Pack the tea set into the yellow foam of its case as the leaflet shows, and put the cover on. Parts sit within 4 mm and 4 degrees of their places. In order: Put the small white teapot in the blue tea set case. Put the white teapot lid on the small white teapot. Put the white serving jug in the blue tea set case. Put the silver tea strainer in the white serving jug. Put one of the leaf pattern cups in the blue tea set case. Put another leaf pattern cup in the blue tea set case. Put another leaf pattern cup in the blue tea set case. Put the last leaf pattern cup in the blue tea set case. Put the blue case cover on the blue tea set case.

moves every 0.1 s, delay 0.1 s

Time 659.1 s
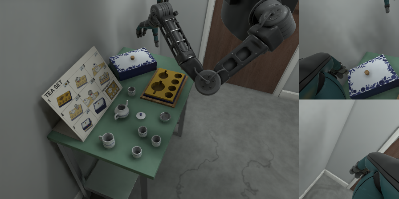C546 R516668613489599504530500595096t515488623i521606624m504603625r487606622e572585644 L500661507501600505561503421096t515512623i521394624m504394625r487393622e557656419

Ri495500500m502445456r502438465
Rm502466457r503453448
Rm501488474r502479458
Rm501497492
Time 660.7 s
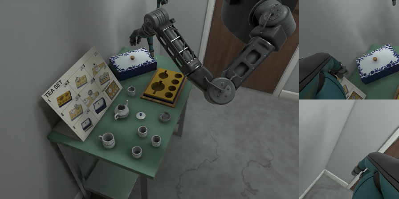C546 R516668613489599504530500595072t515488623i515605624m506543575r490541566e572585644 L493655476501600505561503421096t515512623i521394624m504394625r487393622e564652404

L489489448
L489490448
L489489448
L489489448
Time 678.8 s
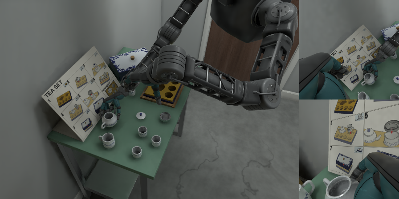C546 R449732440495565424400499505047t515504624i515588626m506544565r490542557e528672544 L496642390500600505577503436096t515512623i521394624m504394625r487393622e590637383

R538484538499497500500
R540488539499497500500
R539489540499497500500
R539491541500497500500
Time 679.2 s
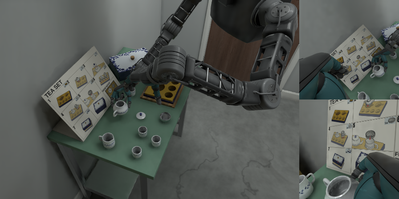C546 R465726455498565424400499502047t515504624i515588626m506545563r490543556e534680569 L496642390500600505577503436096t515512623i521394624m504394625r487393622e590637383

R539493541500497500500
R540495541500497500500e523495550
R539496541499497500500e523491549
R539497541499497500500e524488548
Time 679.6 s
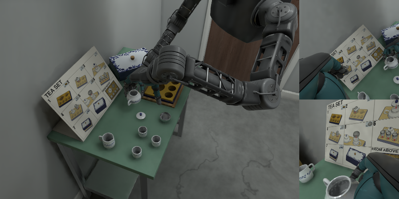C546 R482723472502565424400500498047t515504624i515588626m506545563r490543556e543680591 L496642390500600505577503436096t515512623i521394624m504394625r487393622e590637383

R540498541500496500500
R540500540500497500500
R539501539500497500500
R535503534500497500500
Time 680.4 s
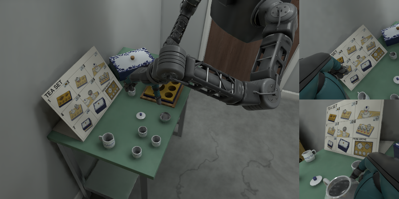C546 R510723501507565424400500491047t515504624i515588626m506545563r490543556e564668620 L496642390500600505577503436096t515512623i521394624m504394625r487393622e590637383

R502501502
R500500500
hold
R500501500499500500500
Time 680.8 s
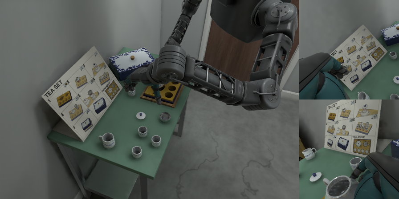C546 R512725503508565424400500490047t515504624i515588626m506545563r490543556e566667621 L496642390500600505577503436096t515512623i521394624m504394625r487393622e590637383

R500504500498502500500
R502508500497504499500
R502511500497503499500
R501512500t503519500i501482499
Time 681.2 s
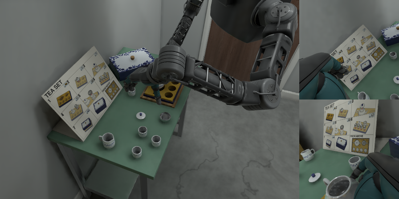C546 R512727503506562422400501493047t515504624i515588626m506545563r490543556e570669620 L496642390500600505577503436096t515512623i521394624m504394625r487393622e590637383

R499511500
R500511500
R500509500
R500506500
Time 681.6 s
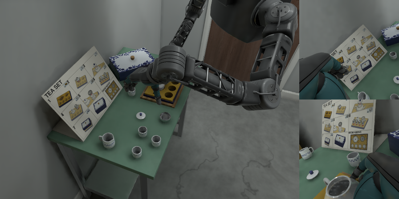C546 R512732502506562422400501493047t516504625i515588626m506545563r490543556e574671617 L496642390500600505577503436096t515512623i521394624m504394625r487393622e590637383

hold
R500501500t500519499
hold
hold
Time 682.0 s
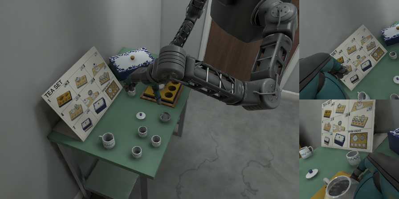C546 R512733502505562421400500494047t516504625i515588626m506545563r490543556e574672616 L496642390500600505577503436096t515512623i521394624m504394625r487393622e590637383

Rt501510500i501491500
Rt501500500i499500500
Rt501498500i500502500
Rt501496500i500504500
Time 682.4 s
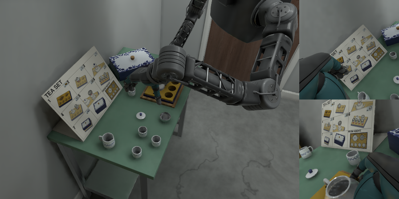C546 R512733502505562421400501494049t516503624i515589626m506545563r490543556e574672616 L496642390500600505577503436096t515512623i521394624m504394625r487393622e590637383

Rt500490500i500511500m500499503r500499502
Rt500490500i500514499m500500506r500499505
Rt499494500m500500506r500499505
Ri500502500m500500506r500499506
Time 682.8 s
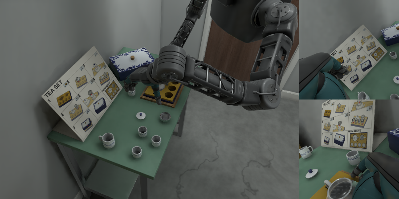C546 R512733502505562422400501494066t516492624i515602625m506544567r490542559e574672616 L496642390500600505577503436096t515512623i521394624m504394625r487393622e590637383

Rm500499505r500499505
Rm500499504r500499504
R500499500i500499500m500500503
hold
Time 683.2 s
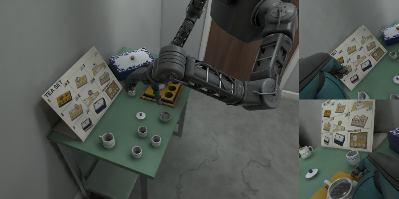C546 R512733502506562422400501494065t515492624i515602625m506543573r490540565e574672616 L496642390500600505577503436096t515512623i521394624m504394625r487393622e590637383

Rr500500501
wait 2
R497491500
R493481498500501500500t500506500i500493500
R485477484500504500500t500512500i500488500e484504495
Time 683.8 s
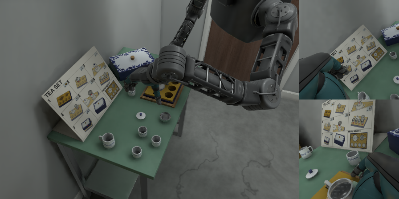C546 R512732502506562422400501494065t515492624i515601625m506544574r490540566e574671617 L496642390500600505577503436096t515512623i521394624m504394625r487393622e590637383

R480481467500508500500t500511500i500493500e487518475
R478488454499511500500t500503500i500495500e496529457
R479495451499512500500t500501500i500495500e505532445
R481501451499513500500t500507500i500489500m500500498r500500498e509531437
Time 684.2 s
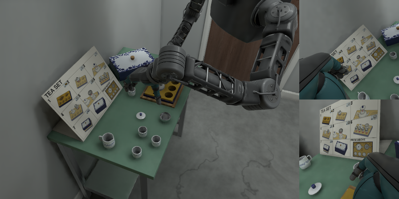C546 R505724491498561421400501503049t515503625i515591625m506544574r490540566e569677609 L496642390500600505577503436096t515512623i521394624m504394625r487393622e590637383

R482506451500513500500t500503500i500497500m500500499r500500499
R483512454500512500500i500503500m500500501r500500501e504519437
R485516459500511500500m500500501r500500501e491511449
R489517472500509501500e484505466
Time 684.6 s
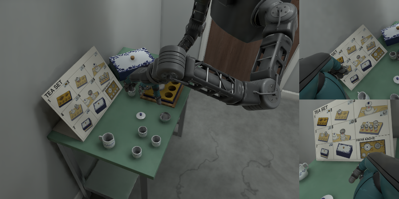C546 R497726471484561422402501521043t515506625i515585625m506544574r490540565e572688583 L496642390500600505577503436096t515512623i521394624m504394625r487393622e590637383

R494515483500506501500e485501480
R498510493500503500500e492500491
Re497500497
hold
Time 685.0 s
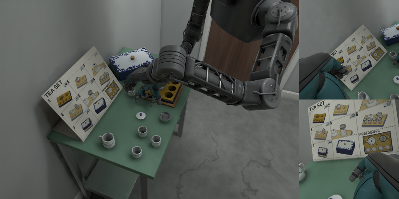C546 R493731463476560424404500530045t515506625i515588625m506544574r490540566e567689573 L496642390500600505577503436096t515512623i521394624m504394625r487393622e590637383

hold
hold
R498505493e491500495
R496511486e483499489
R493515480e484499481
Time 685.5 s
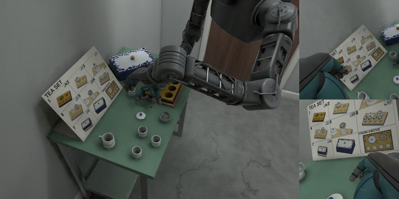C546 R493733461476560424405500530045t515506625i515588625m506544574r490540566e566689572 L496642390500600505577503436096t515512623i521394624m504394625r487393622e590637383

R493516479t500504500i500495500e490499477
R495515481e494500477
R496512485e495499481
R496509490t500499500i500498500
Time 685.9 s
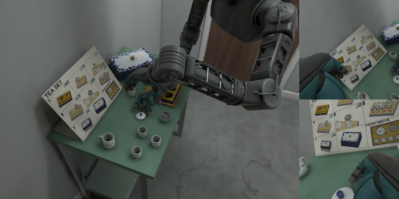C546 R490739453476560424405499530040t515509625i515584625m506544574r490540566e561689563 L496642390500600505577503436096t515512623i521394624m504394625r487393622e590637383

R497506493t500504500i500494500m500500499r500500499
R499504496t500502500i500499500m500499500r500499500
Ri500497500m500499500r501500500
Ri500503500m500500501r500500501
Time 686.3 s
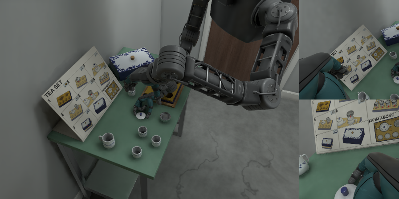C546 R489741450476560424405499530036t516511625i515580625m506543574r490540566e560688559 L496642390500600505577503436096t515512623i521394624m504394625r487393622e590637383

Rt499504499i500494500
Rt499511499i500489500
Rt499511500
Rt499500500i499500500
Rt500504500i500496499m500500499r500500499
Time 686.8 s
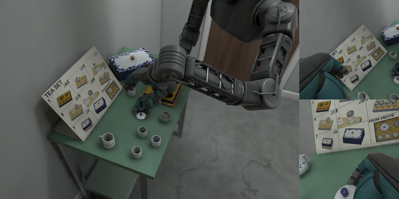C546 R489741450476560424405499530030t515515624i515576626m506543575r490540566e560688559 L496642390500600505577503436096t515512623i521394624m504394625r487393622e590637383

Rt500508499i501491499m500500497r500500497
Rt500512498i501488498
Ri501489498m500500497r500500497
Rt500513498i501487498m500500497r500500497
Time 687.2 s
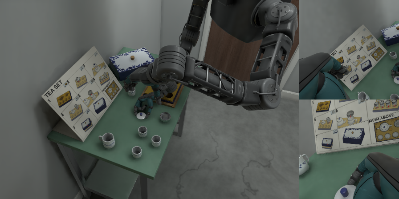C546 R489741450476560424405499530029t516515624i515575625m506543572r490540564e560688559 L496642390500600505577503436096t515512623i521394624m504394625r487393622e590637383

Rm500500497
Rm500500497r500500497
R500500501
R501495504m500500497r500501497
R503489508
R507482516m500500497r500501498
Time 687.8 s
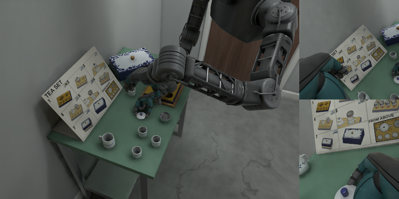C546 R489741451476560424405499530029t515516624i515575626m506544567r490541559e560688560 L496642390500600505577503436096t515512623i521394624m504394625r487393622e590637383

R511478524499499500500
R515475533499498500500m500501498r500501498e509499543
R518475539500498500500e508496549
R519475542500497500500
